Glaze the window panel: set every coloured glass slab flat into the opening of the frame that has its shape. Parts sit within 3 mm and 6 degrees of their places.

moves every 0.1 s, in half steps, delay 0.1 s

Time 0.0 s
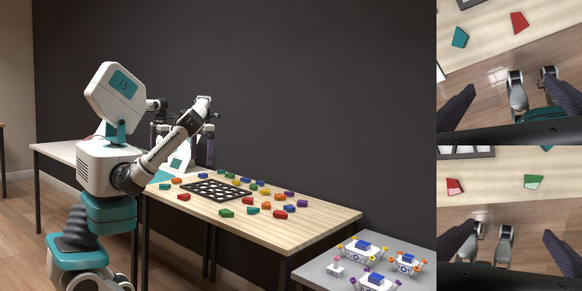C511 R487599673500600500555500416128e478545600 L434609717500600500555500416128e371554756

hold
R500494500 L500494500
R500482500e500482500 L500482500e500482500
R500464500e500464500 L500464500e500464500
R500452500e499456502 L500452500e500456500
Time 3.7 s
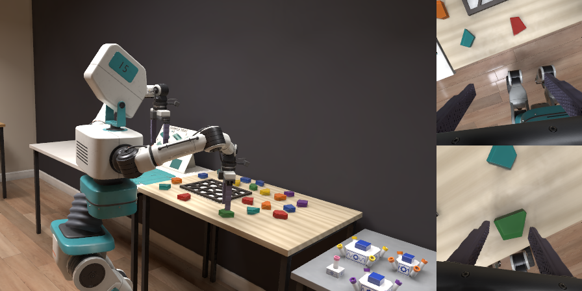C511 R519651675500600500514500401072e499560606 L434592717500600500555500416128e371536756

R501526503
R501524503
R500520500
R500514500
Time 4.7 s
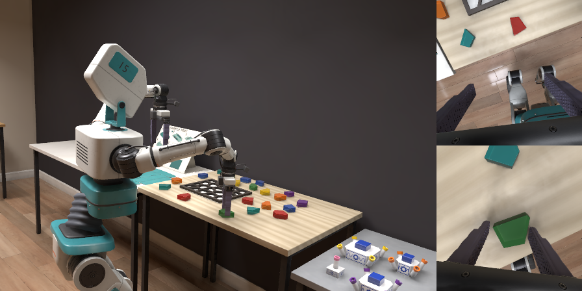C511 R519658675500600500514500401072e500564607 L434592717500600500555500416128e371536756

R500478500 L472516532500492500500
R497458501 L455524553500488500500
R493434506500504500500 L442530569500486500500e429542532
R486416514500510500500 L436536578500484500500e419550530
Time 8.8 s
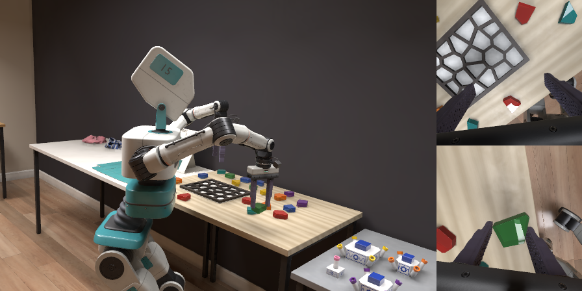C511 R554637643500600500410500456061e510549587 L506608732500600500525500403128e455564784

R499498502 B502500541
L500500500 B502500546
B502500550
B502500554
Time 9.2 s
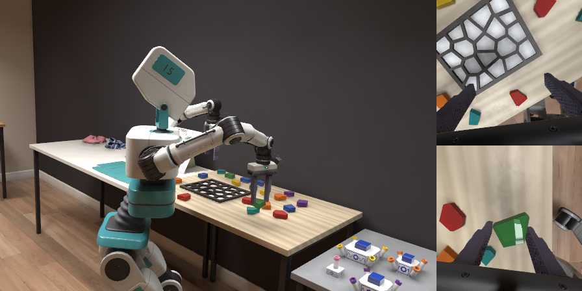C511 R554636660500600500417500445061e519549599 L495608741500600500538500407128e437564787

L499500502 B502500559
R499500502 B502500564
B503500568
B503500571
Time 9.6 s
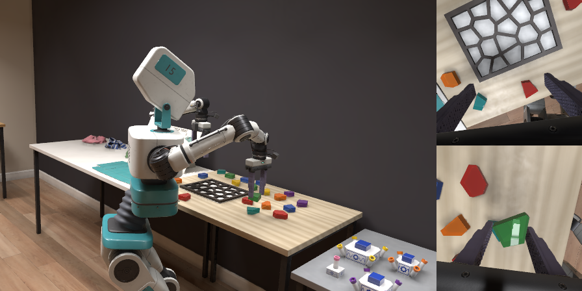C511 R551637683500600500428500430061e528550618 L478608753500600500554500416128e412564786

B503501573
B503501576
B503500579
B503500581
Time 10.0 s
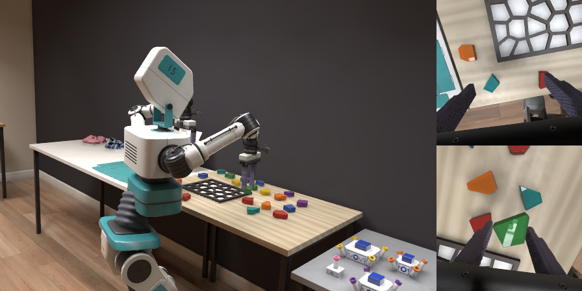C511 R542637711500600500446500416061e534550642 L455608762500600500572500430128e382564779

L498500499500498500500 B503500582
B503500584
B503500585
B503501585
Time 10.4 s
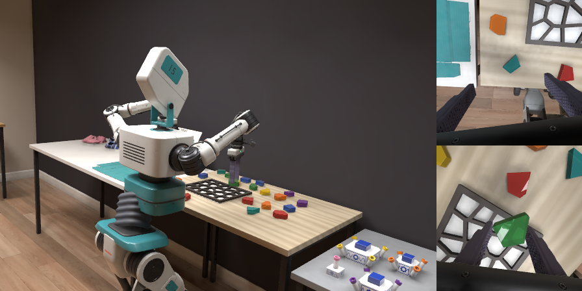C511 R527637735500600500466500406061e535550663 L431608766500600500586500449128e359564769

B503501585
B503500584
B503500584
B503500583
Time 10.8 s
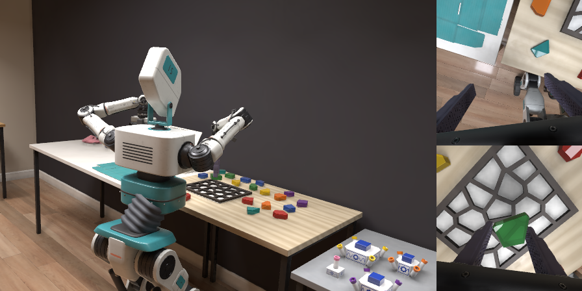C511 R500637761500600500494500400061e527550697 L399608762500600500597500476128e327564741

B503500581
B503500579
B503500577
B503500574
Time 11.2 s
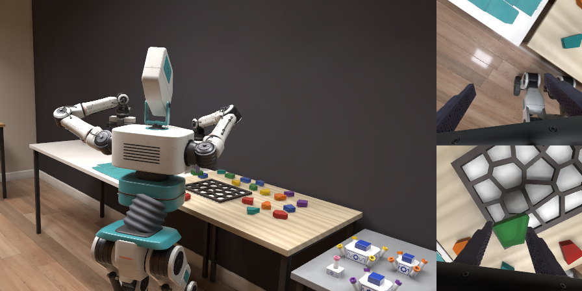C511 R472637775500600500519500402061e514550720 L374608752500600500600500500128e309564714

B503500571
B503500568
B502500564
B502501560
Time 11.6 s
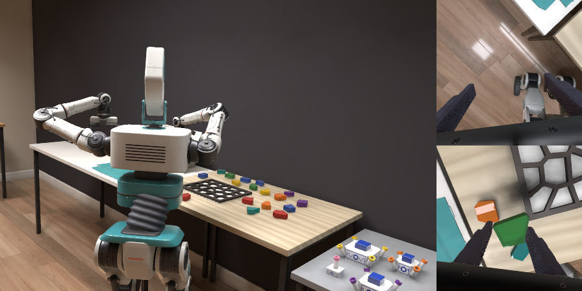C511 R449637782500600500537500407061e503550733 L357608740500600500598500519128e302564695

B502501556
L502500501 B502500551
R502498501 B502500546
B502500541
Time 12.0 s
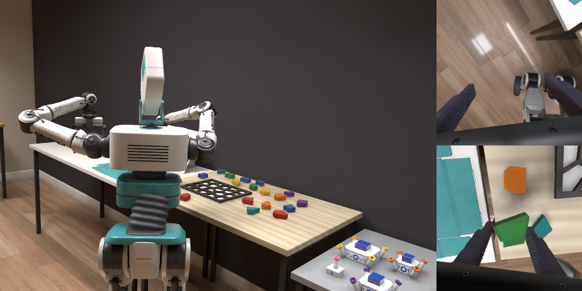C511 R427637784500600500553500415061e488550745 L343608727500600500593500536128e297564673

B501500537
B501500531
B501500525
R502500501 B501500520
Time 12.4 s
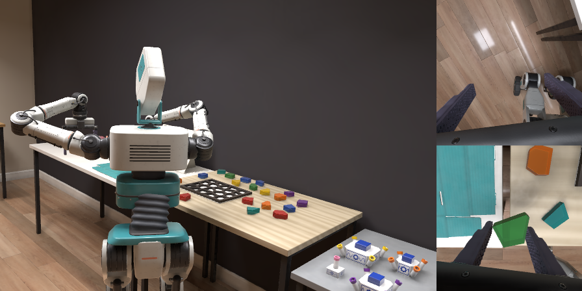C511 R411636783500600500563500422061e476550752 L335608716500600500588500547128e296564656

L501500503 B501500514
L501500503500502500500 B500500508
hold
hold
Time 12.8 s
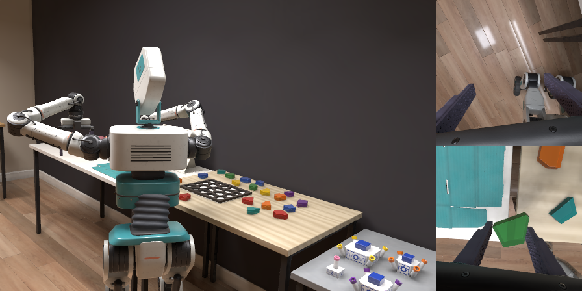C511 R407637782500600500566500425061e474550754 L333608713500600500587500550128e296564652

hold
hold
R508500497
R518500492500502500500
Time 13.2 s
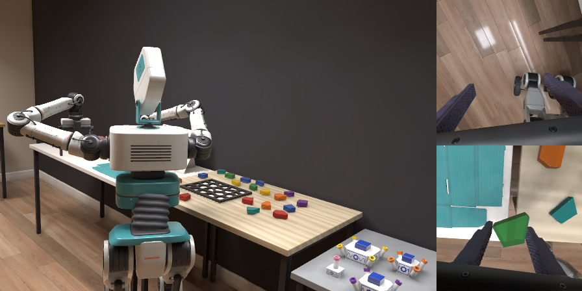C511 R407637782500600500566500425061e474550754 L333608713500600500587500549128e296564652

R545502484500506500500
R574504472500508500500
R597506464498510499500
R608506457498512499500
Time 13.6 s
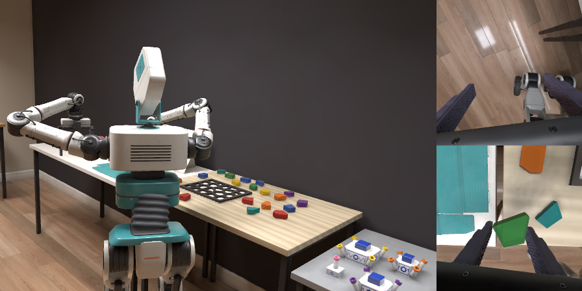C511 R419638778499600501562501422061e484546753 L333608713500600500587500549128e296564652

R613508455498512499500e615498482
R613508455498512499500e623524483
R613508455499512497500e624536477
R613508455499512497500e624548466
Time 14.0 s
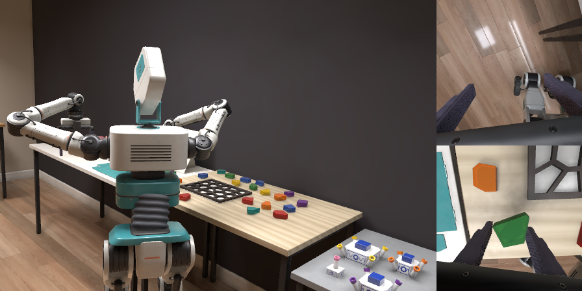C511 R443639768499600500555501416061e509546749 L333608713500600500587500549128e296564652

R614508458499512497500e626562456
R614508458498512499500e620574443
R616510459499512497500e613580429
R614510458499512497500
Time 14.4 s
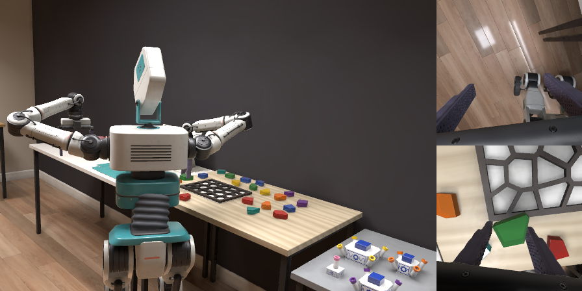C511 R471642758499600501546501411061e543564735 L333608713500600500587500549128e296564652

R602514461497510497500
R586518468497508497500
R558520480499506497500
R531522489
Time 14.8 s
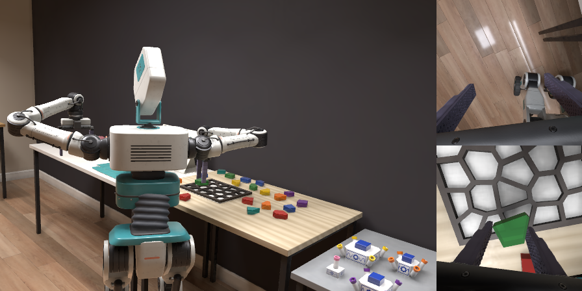C511 R488645751499600500541501409061e556576721 L334608713500600500587500549128e296564652

R515528495
R504534500
R502522501
hold
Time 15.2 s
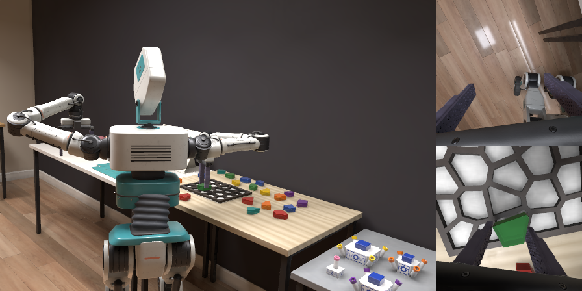C511 R491651751500600500540500408061e558581717 L333608713500600500587500549128e296564652

R500500500
hold
hold
R500502500500502500500
R501504498
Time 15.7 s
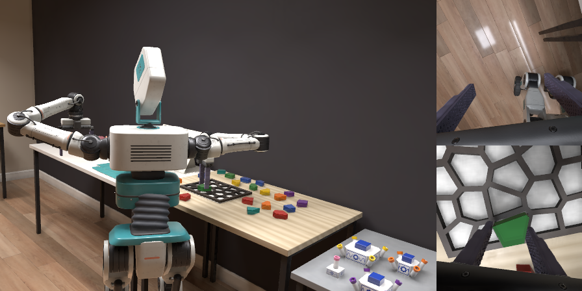C511 R491652751500600500540500408061e558581717 L333608713500600500587500549128e296564652

R501506498
R500508500
R500510500
R500510500
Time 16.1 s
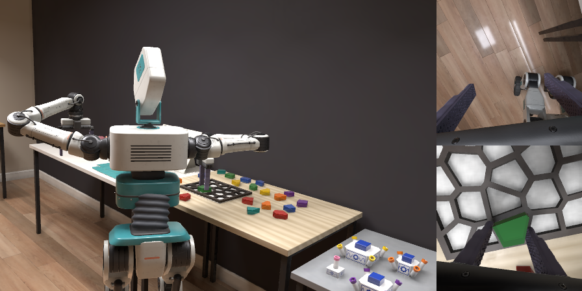C511 R491653750500600500539500408061e558581716 L333608713500600500587500549128e296564652

R500508500
R500508500
R500510500
R500508500
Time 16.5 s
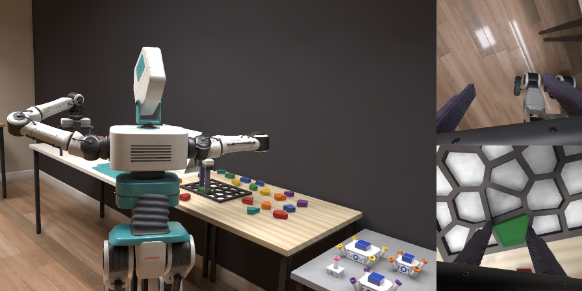C511 R491656750500600500539500408061e558582717 L333608713500600500587500549128e296564652

R500504500
hold
hold
R500500500
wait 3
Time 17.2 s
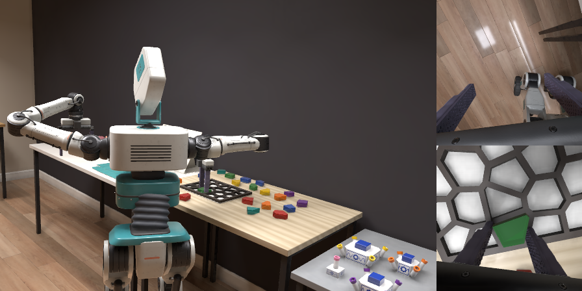C511 R491656750500600500539500408061e558582717 L333608713500600500587500549128e296564652

R500500500500500500510
R500500500500500500508
hold
hold
R500494500
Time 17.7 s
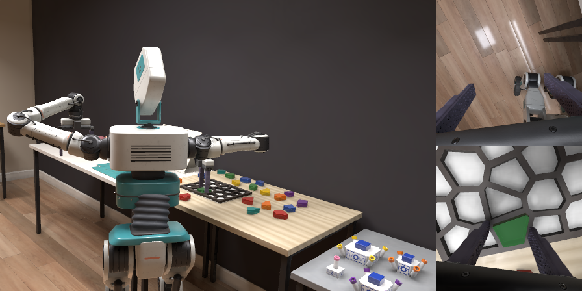C511 R491656750500600500539500408071e558582717 L333608713500600500587500549128e296564652

R500476500
R503462503
R508466507
R521476522500502500500
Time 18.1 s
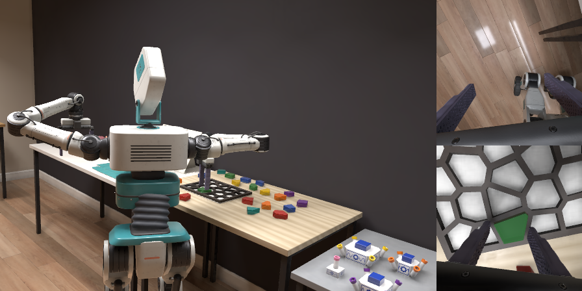C511 R491652751500600500539500408069e558582716 L333608713500600500587500549128e296564652

R545484544
R568488566500502500500
R583494583500504500500
R592498591501504498500
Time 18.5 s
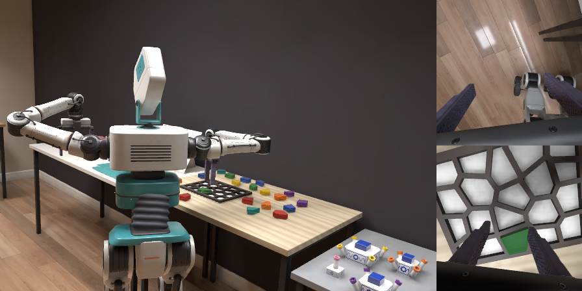C511 R502647762499600500538500407069e560584713 L333608713500600500587500549128e296564652

R595500595501504498500
R595500595501504498500
R596500597501504498500
R592504593501504498500
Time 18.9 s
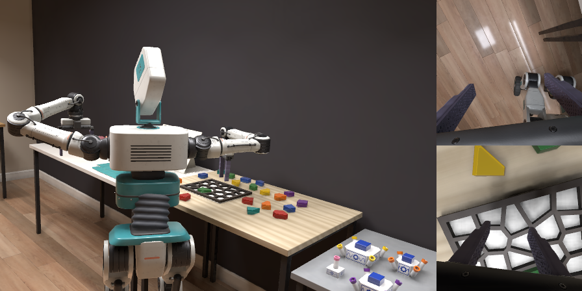C511 R520647780499600499535500406069e558582715 L333608713500600500587500549128e296564652

R581512582503504497500
R564518565
R540524540
R520524521
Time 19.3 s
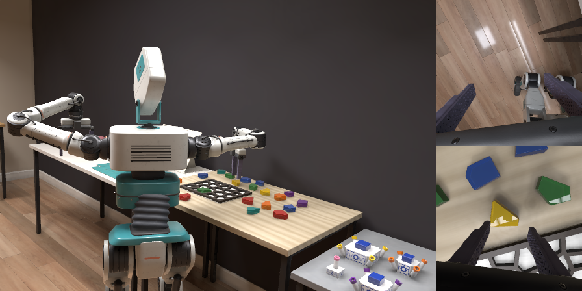C511 R539650798499600500533500405069e553579725 L333608713500600500587500549128e296564652

R507514509501502498500
hold
hold
hold
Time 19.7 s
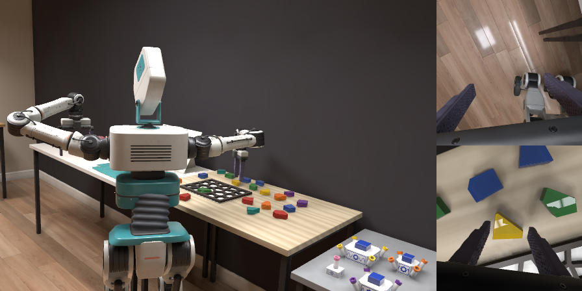C511 R540652800500600500532500405069e553579726 L333608713500600500587500549128e296564652

R500508500
R498514499501498498500e499498502
R498520499e499498502
R499520502e497496501
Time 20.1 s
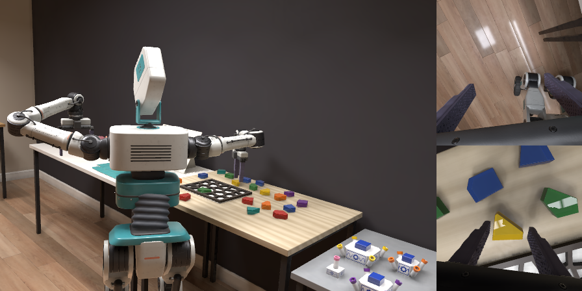C511 R540654800501600500532500405069e553579726 L333608713500600500587500549128e296564652

R500518500e500504500
R500510500e500502500
R501506498
hold
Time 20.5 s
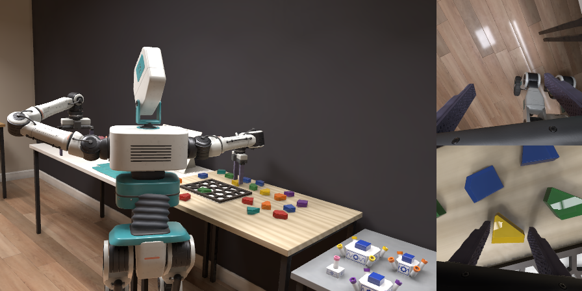C511 R540658800501600500533500405069e552578726 L333608713500600500587500549128e296564652

R499500502
hold
R500500500500500500482
hold
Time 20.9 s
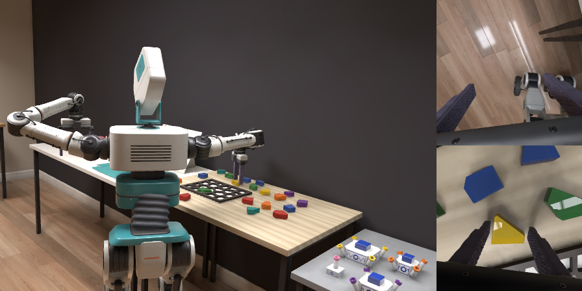C511 R540658800501600500533500405069e552578727 L333608713500600500587500549128e296564652

hold
hold
R500496500
R500480500499500502492
R498460499
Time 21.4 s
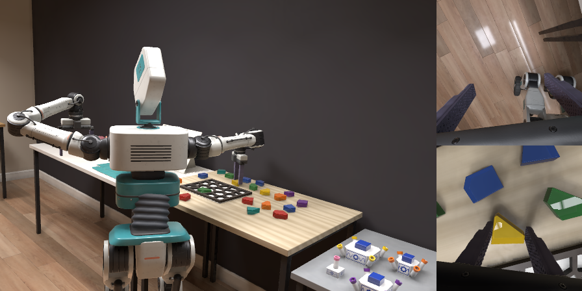C511 R540657800501600500533500405058e552578726 L333608713500600500587500549128e296564652

R494450493500498500500
R485450483500496500500
R462458461500488500500
R439468438500482500500
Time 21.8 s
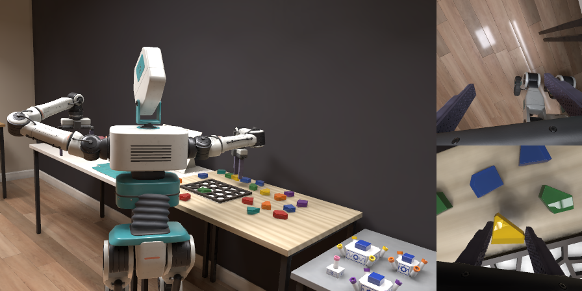C511 R537647797500600500535500406058e555578722 L333608713500600500587500549128e296564652

R421480418500476500500
R410490407497472501500
R406498402497472501500
R406502402497472501500
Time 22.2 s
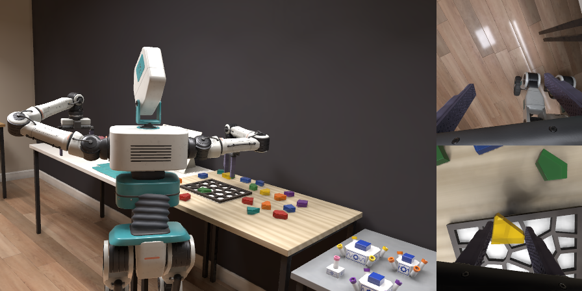C511 R522643782501600501550500413058e558582716 L333608713500600500587500549128e296564652

R415508412497474501500
R429514426497478503500
R451518450497486503500
R474522474499492502500
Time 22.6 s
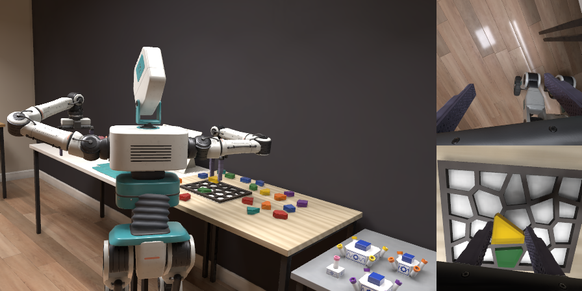C511 R505645763501600501565500424058e560584712 L333608713500600500587500549128e296564652

R489532489
R497536497
R500524500
hold
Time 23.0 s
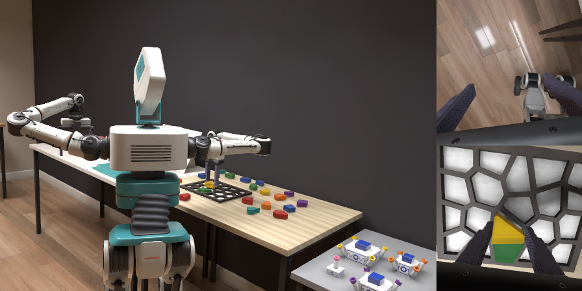C511 R501652759500600500568500427058e560585712 L333608713500600500587500549128e296564652

hold
hold
R498500499
R498506499498502499500
R498510499
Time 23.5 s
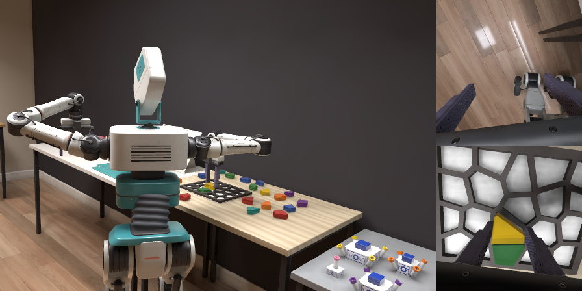C511 R501652759500600501568500426058e560585712 L333608713500600500587500549128e296564652

R500510500
R500508500
R500508500
R500510500
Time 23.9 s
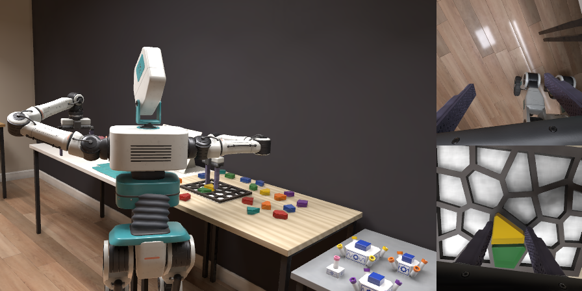C511 R501654759500600500567500426058e559585713 L333608713500600500587500549128e296564652

R500510500
R500508500
hold
hold
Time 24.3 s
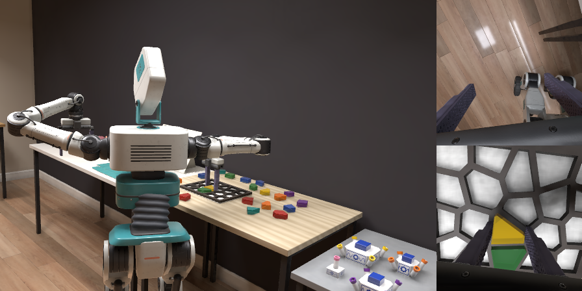C511 R501656759501600500567499426058e559585713 L333608713500600500587500549128e296564652

R500500500500500500510
R500500500500500500505
hold
hold
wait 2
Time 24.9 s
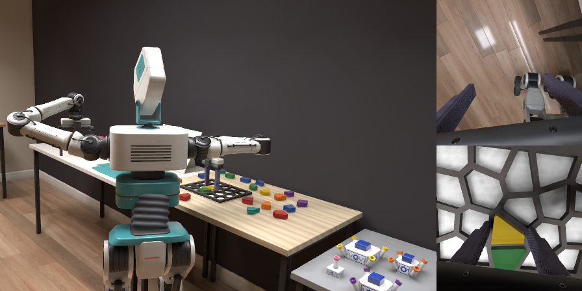C511 R501656759501600500567500426063e559585713 L333608713500600500587500549128e296564652

R500496500
R500478500
R503462499
R509464499500504500500
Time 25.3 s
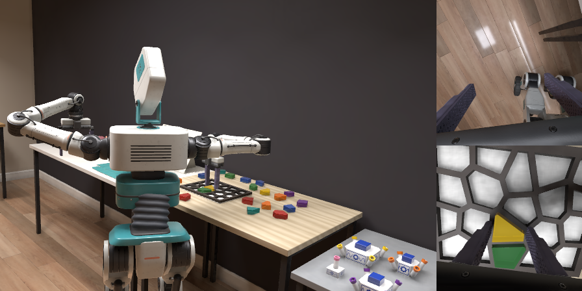C511 R501653759500600500567500426063e560585713 L333608713500600500587500549128e296564652

R520474499499508502500
R551482501500520500500
R582486501500534500500e513540441
R606492500500546500500e513550430
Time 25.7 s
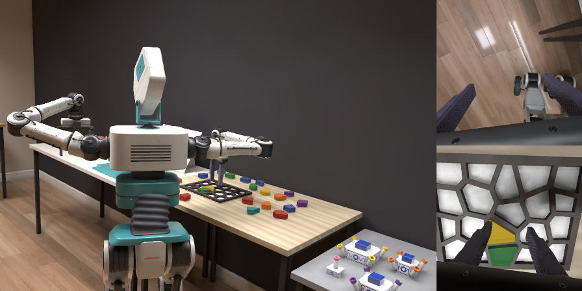C511 R512647760500600500555500416063e562589704 L333608713500600500587500549128e296564652

R620496501500550500500e507548434
R627500500498552499500e504530443
R627500500499554497500e502514453
R627500500499554497500e502498464
